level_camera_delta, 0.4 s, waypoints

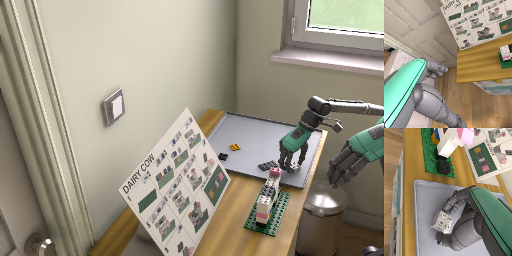R 311 884 1105, 0 100 1, -85 0 -52, 43, tips 15 17 124, 24 75 125, 6 76 125, -10 40 66, -22 39 60. L 329 562 663, 0 100 0, 100 0 2, 96, tips 15 12 123, 21 -106 124, 4 -106 125, -13 -107 122, -28 -104 102. Base. Camera 909, -2 54 84, 100 5 0

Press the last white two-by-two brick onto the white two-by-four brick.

R500500500500501500489t500506500i500494500m500493500r500500499l500500500 L500500500 B500500501
